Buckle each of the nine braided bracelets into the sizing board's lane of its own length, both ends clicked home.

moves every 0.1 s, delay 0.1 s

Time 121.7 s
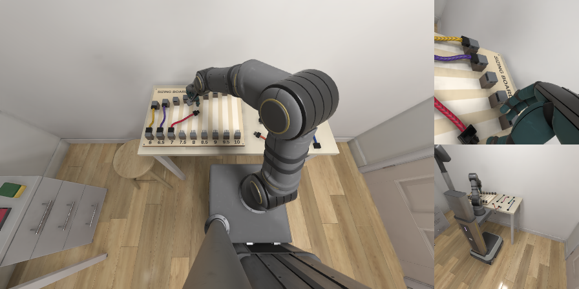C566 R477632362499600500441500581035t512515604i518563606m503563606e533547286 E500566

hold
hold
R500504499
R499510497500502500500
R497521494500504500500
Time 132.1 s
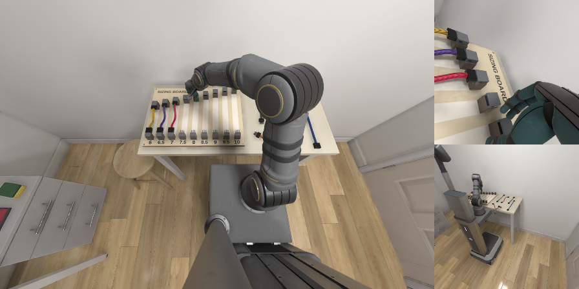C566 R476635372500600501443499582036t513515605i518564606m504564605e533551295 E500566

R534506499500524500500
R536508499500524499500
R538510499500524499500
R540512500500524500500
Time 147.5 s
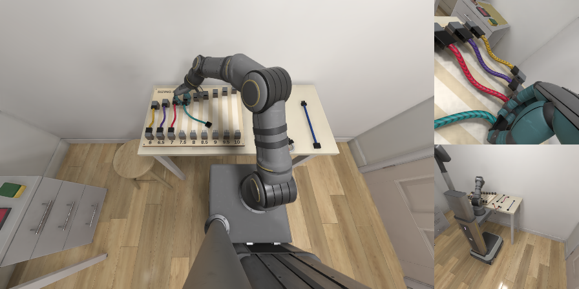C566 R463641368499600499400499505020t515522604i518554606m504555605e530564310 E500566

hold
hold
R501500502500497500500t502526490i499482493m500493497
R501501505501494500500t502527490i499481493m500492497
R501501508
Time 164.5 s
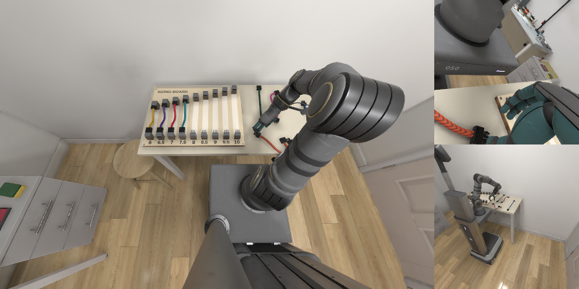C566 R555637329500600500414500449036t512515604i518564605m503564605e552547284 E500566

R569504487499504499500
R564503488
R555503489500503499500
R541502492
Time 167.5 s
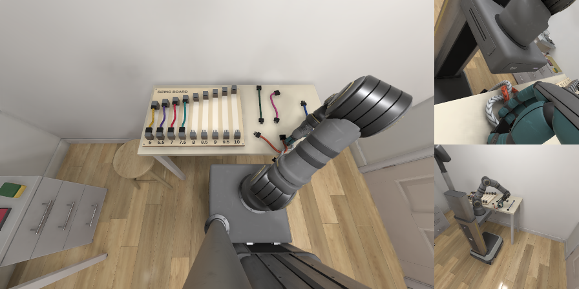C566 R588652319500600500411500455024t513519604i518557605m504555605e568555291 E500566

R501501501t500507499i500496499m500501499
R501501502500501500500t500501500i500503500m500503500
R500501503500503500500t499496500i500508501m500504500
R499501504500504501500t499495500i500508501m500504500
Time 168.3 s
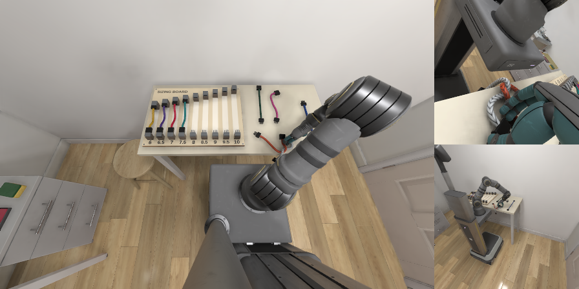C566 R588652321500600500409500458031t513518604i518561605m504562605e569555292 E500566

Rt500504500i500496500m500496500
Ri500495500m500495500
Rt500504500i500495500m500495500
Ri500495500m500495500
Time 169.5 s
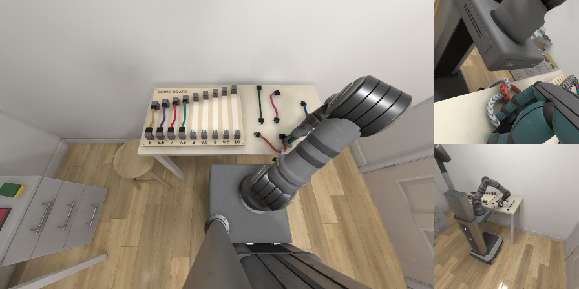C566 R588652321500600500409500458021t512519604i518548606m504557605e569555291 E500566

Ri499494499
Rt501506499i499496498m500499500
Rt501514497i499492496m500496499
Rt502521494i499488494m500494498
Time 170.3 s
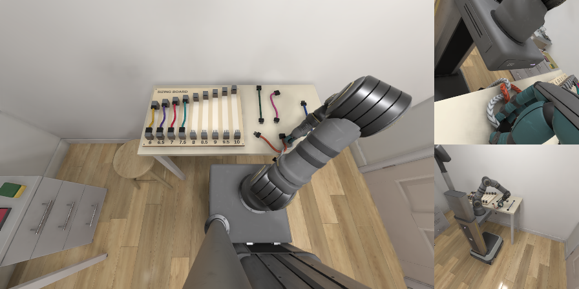C566 R588652321500600500409500458017t511521604i518546606m504556604e569555291 E500566

Rt503517496i498487495m500495499
Rt503520494i498485494m500494498
Rt503521494
Ri500485494
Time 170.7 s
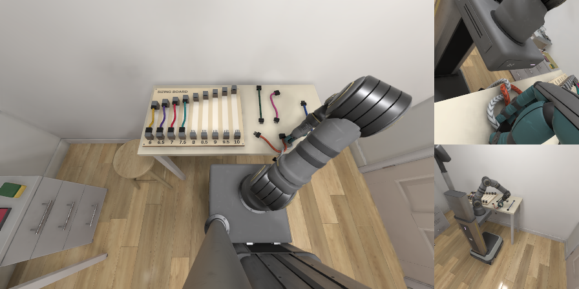C566 R588652321500600500409500458016t511521604i516545606m503555605e569555291 E500566

Ri500485494
R501500502500502500500
R503498503500504500500t503522493m500494498
R505496506500507500500
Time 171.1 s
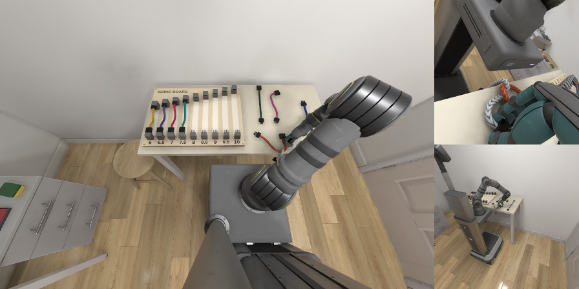C566 R588652321500600500409500459016t512521605i522544606m504555605e569555291 E500566

R505493508500509500500t503519494i495488495m500495498
R505493510500510500500t502517496i495490496m500495499
R505493512500511500500
R505495515500511500500
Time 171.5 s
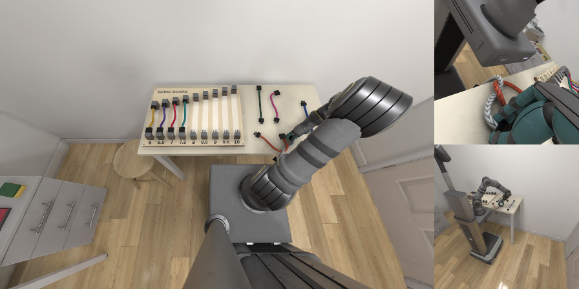C566 R589650324500600500405500469016t512521604i519545606m504555605e570555291 E500566

R505496517500511500500i498487495
R504498519500512500500
R504498520500512500500
R504498520501512500500
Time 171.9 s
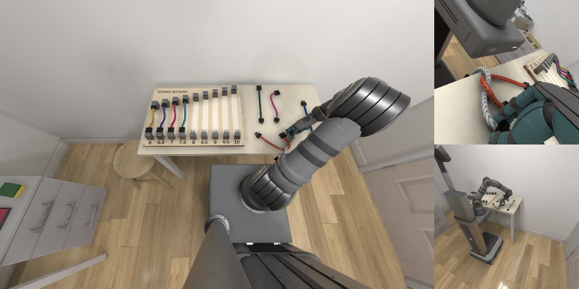C566 R591649329500600500402500482016t511521605i520544606m504555606e571557292 E500566

R505498520501512500500
R505499520501512500500
R504499520500512500500
R504498521500512500500
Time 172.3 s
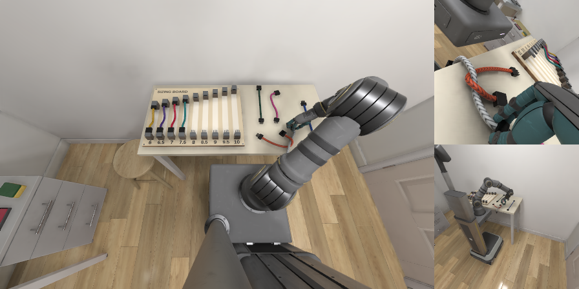C566 R593648336500600500400500496016t511521605i520544606m504555606e572558294 E500566

R504498523500512500500
R504498527500513500500
R504499530500513500500
R504498534500513500500
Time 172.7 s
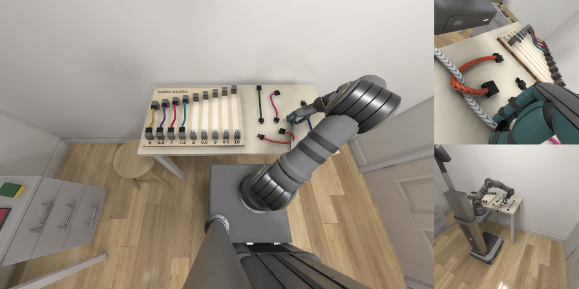C566 R594648344500600500401500511016t512521605i520544606m504555606e574561296 E500566

R504498537501512500500
R504498540501512500500
R503499541501511500500
R503499541500511500500t502518495m500494498
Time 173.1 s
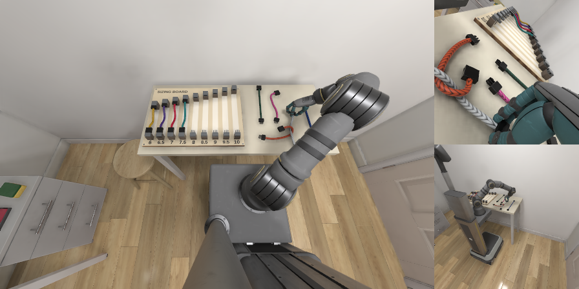C566 R595647357500600500403500525016t512521605i520544606m504555606e575565300 E500566

R503499540500511500500
R504499540500511500500t503519495i496487495
R504499538501510500500t503521494i496486494m500493497
R503499531501508500500t503523493i497484493m500492497
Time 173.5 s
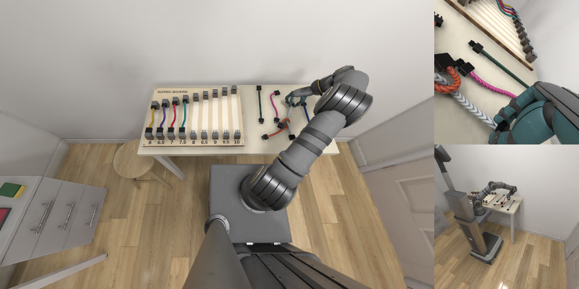C566 R596647369500600500407500536016t512521605i519544606m503555606e577572306 E500566

R501499522501506500500
R501499512500504500500
Rt501496502i501501501m500502502
Rt501499502i500502501m500499502
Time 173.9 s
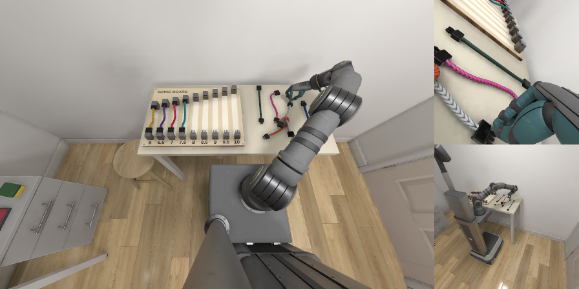C566 R597647377499600500410499544000t512533602i518538604m503547603e578577309 E500566

Rt501500502i500503501
Rt500501501i500504501m500499501
Rt500495500i501511500m500506500
Rt500489500i500518500m500512500
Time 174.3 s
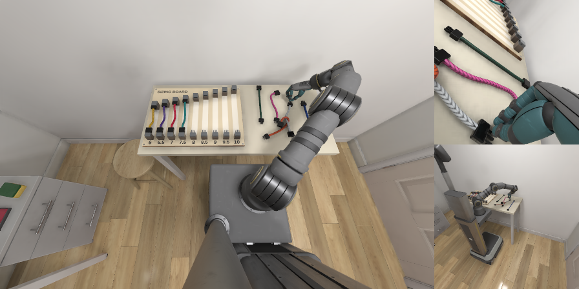C566 R597646378499600500410499544001t512531605i518541605m503547605e578577309 E500566

Rt500488500i500517501m500512500
Ri499513500
hold
Ri500502499
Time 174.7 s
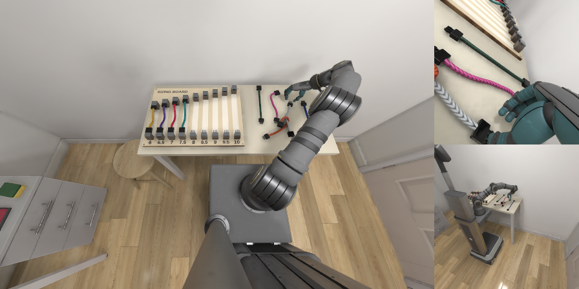C566 R597646378499600500410499544028t512519605i518559606m503560605e578577309 E500566

hold
Rt501500500i500499500
R500496499500499500500t500497500i500503500m500503500
R500490498500498500500
R499484491500494500500m500503500
R498481483500489500500
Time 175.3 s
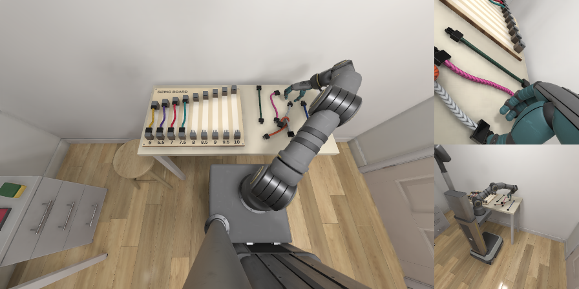C566 R597645378499600500410499543033t512517605i518562605m503562605e577577309 E500566

R496481471500483500500
R494484461500480500500
R492488452500478500500
R491492445499478500500
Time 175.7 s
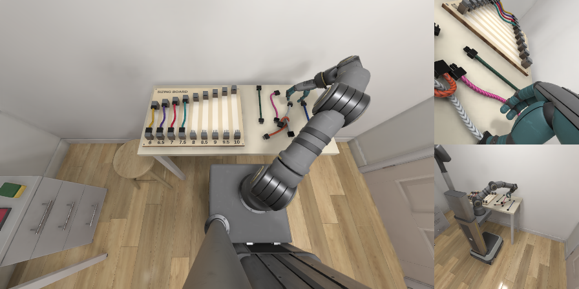C566 R597640371500600500405499531035t512515605i518563605m503564605e576571306 E500566

R490496440499479500500
R489500437499481500500
R490503440500484500500
R491504447499487500500
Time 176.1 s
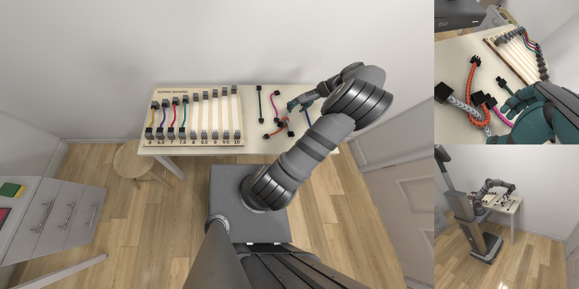C566 R593638350500600500400500504035t512515605i518563605m503564605e573561297 E500566

R493504460499490500500
R495503472499493500500
R497502485
R499501493
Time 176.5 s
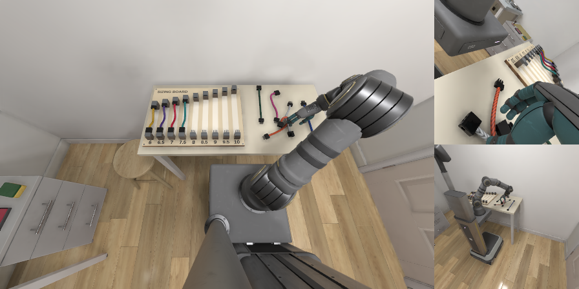C566 R590639335500600500400500491035t512515605i518563605m503564605e569555291 E500566

hold
hold
hold
R500505499
R501513497
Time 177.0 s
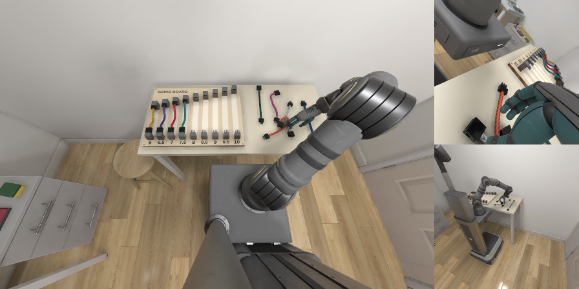C566 R590639333500600500401500489035t512515605i518563605m503564605e569554290 E500566

R501524495
R501532494
R500531495
R500523497
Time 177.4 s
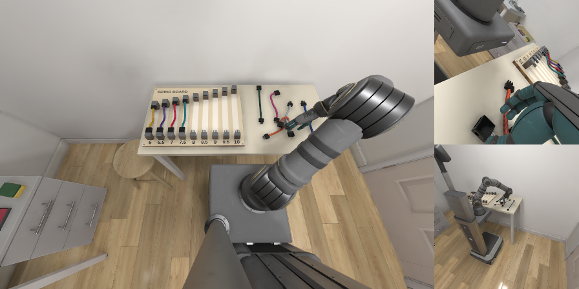C566 R590646332500600500401500489035t512515605i518563605m503564605e571556291 E500566

R500513499
hold
hold
Rt500504500i500498500m500497500
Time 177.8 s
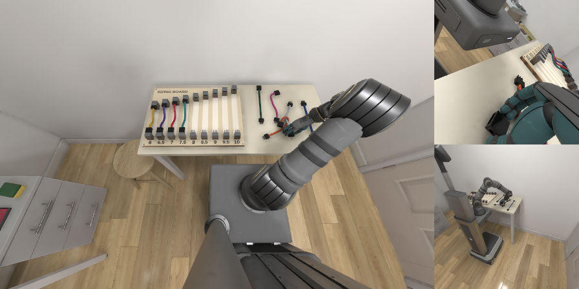C566 R590652331500600500401500489035t512515605i518563605m503564605e572558293 E500566

Rt500506500i500495500m500495500
Rt500507500m500495500
Rt500506500i500496500m500495500
Rt500505500i500496500m500495500
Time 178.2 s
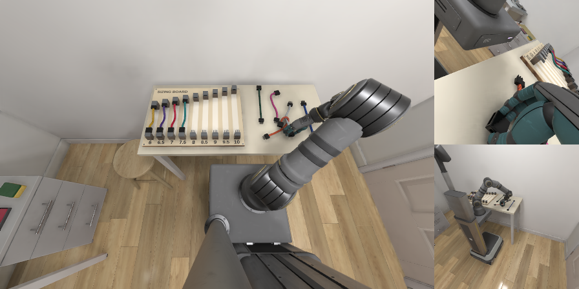C566 R590652331500600500401500489027t512520605i518559605m503560605e572558293 E500566

Rt500503500i500496500m500495500
Rt500502499i500499500m500499499
Rt501509498i500496499m500498499
Rt502517495i500492498m500496498
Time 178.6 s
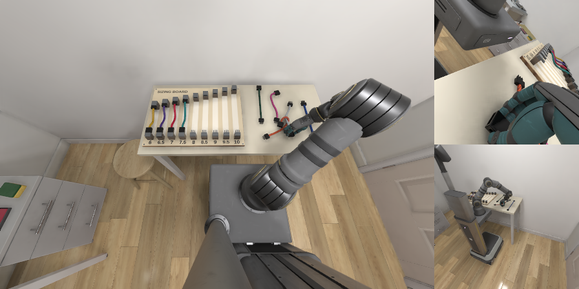C566 R590652331500600500401500489023t512521605i518557605m503557606e572558293 E500566

Rt502521493i500489496m500493497
hold
Ri499488497m501492498
Ri499488497
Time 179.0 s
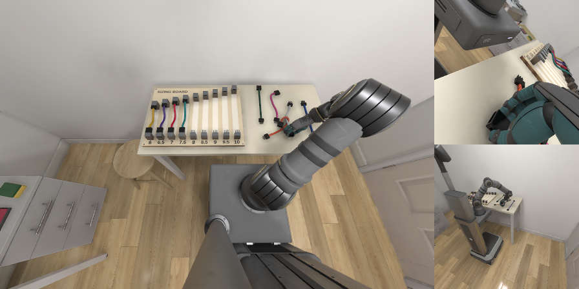C566 R590652331500600500401500489020t513524604i518557605m503557605e572558293 E500566

hold
hold
R501494501
R501486501
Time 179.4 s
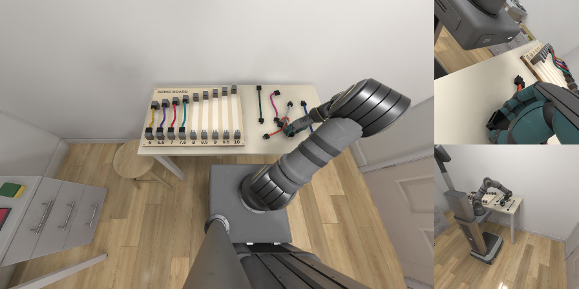C566 R590652331500600500401500489020t513524604i518557605m504557606e572558293 E500566

R500472503
R500461505
R500453509500501500500
R500450512500502500500
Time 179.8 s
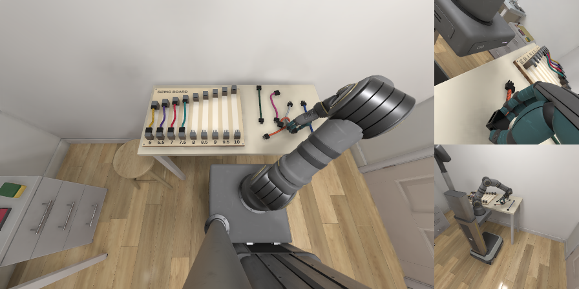C566 R590642332500600500401500490020t513524604i518557605m504557606e570555291 E500566

R500449514500503501500
R500450515500504501500
R501451516500504500500
R500452516499504500500
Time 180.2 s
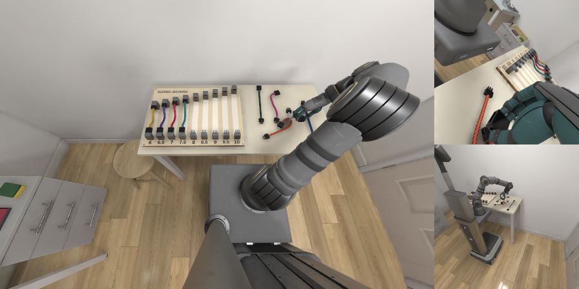C566 R590627336500600500400500493020t513524604i518557605m504557606e566552288 E500566

R500451517500504500500
R498451517500505501500
R493449518500507500500
R487449518500508500500
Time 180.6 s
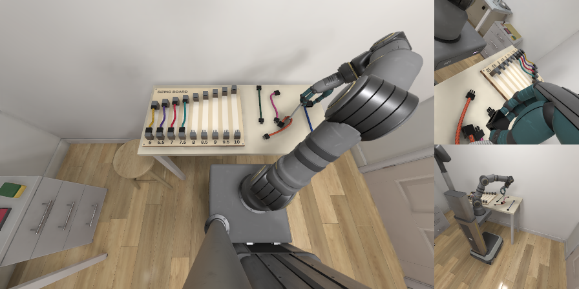C566 R590608342500600500400500499020t513524604i518557605m504557606e565552288 E500566

R482453517500510500500
R480460515500510501500
R483471511500509501500
R487480508500506500500
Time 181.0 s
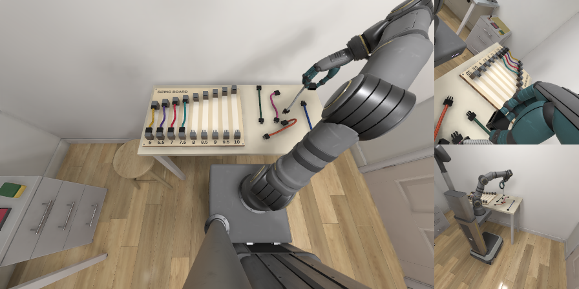C566 R584593348500600500400500510020t513524604i518557605m504557606e563551288 E500566

hold
R497496502
Rt501518494m500491496
hold
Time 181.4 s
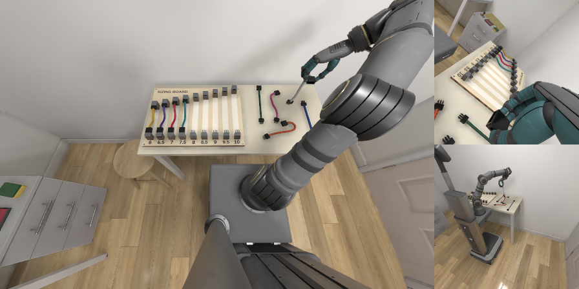C566 R582589349500600500401500514020t513524604i518557605m504557606e561550287 E500566

hold
hold
hold
hold
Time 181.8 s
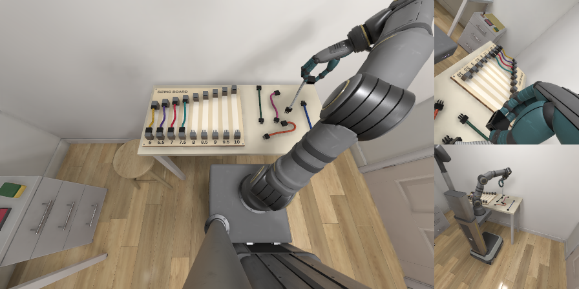C566 R582589349500600500401500514020t513523604i518556605m504556605e561550287 E500566

hold
hold
hold
hold
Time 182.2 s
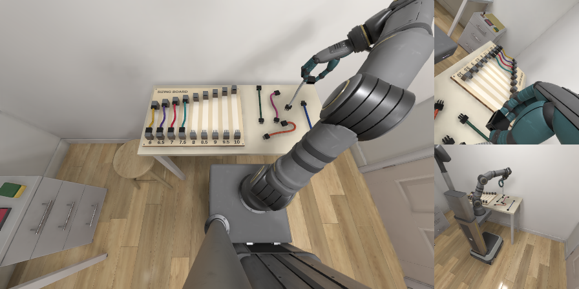C566 R582589349500600500401500514020t513523604i518556605m504556605e561550287 E500566

hold
hold
hold
hold
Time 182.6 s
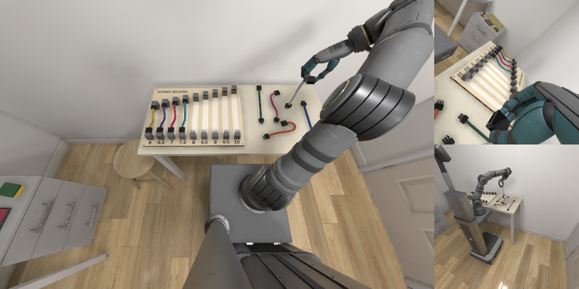C566 R582589349500600500401500514020t513523604i518556605m504556605e561550287 E500566

hold
hold
hold
hold
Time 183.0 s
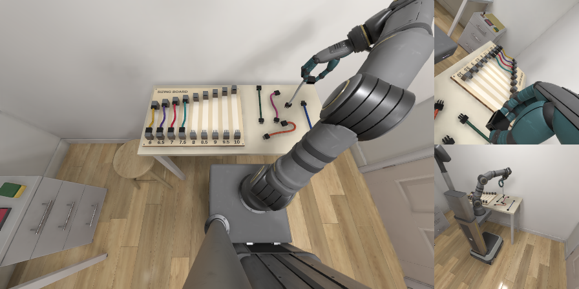C566 R582589349500600500401500514020t513523604i518556605m504556605e561550287 E500566

hold
hold
R500499501
R495498502500502500500
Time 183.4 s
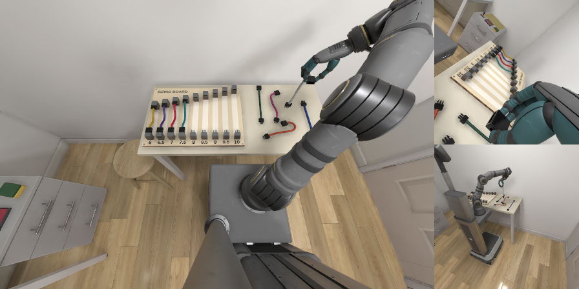C566 R582589349500600500401500514020t513523604i518556605m504556605e561550287 E500566

R487497505500503500500
R473494510500506500500
R460492516500507500500
R448492522500509500500
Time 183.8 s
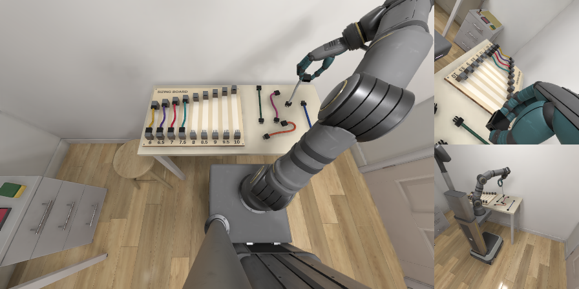C566 R576588351500600500402500518020t513523604i518556605m504556605e559549286 E500566

R441493525500509500500
R438497526500508501500
R437501526501507501500
R437508526501507501500
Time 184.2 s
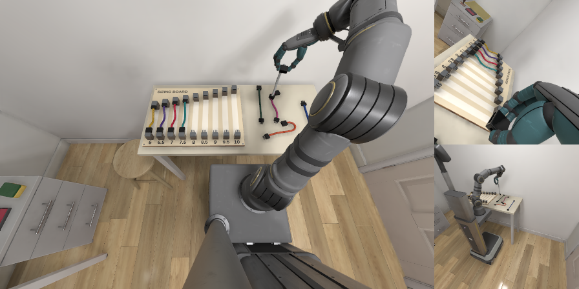C566 R559586358500600499404500527020t513523604i518556605m504556605e553547284 E500566

R438514524501507500500
R439522520500508500500
R440527515500510500500
R441531510500513500500
